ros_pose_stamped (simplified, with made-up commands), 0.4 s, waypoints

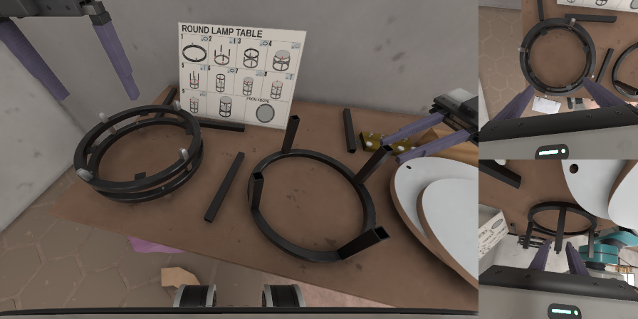R 427 -351 750, -15 85 -50, -98 -18 -1, 40. L 465 271 868, 0 0 -100, 0 -100 0, 128. Base. Head 0 50. Camera 147 0 1047, 64 0 -77, 0 -100 0
right_pose: {position: {x: 0.4267, y: -0.3514, z: 0.7504}, orientation: {x: -0.666, y: 0.552, z: 0.384, w: 0.323}}
right_gripper: {position: 0.0402}
left_pose: {position: {x: 0.4654, y: 0.2709, z: 0.8680}, orientation: {x: 1.000, y: 0.000, z: 0.000, w: 0.000}}
left_gripper: {position: 0.1280}
base: {forward: 0.0000, left: 0.0000, turn_left: 0.000}
head: {pan: -0.001, tilt: 0.871}

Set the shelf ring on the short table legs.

right_pose: {position: {x: 0.4294, y: -0.3664, z: 0.7823}, orientation: {x: -0.673, y: 0.550, z: 0.381, w: 0.314}}
right_gripper: {position: 0.0452}
left_pose: {position: {x: 0.4694, y: 0.2730, z: 0.9233}, orientation: {x: 1.000, y: -0.013, z: 0.004, w: 0.005}}
left_gripper: {position: 0.0880}
head: {pan: -0.003, tilt: 0.871}
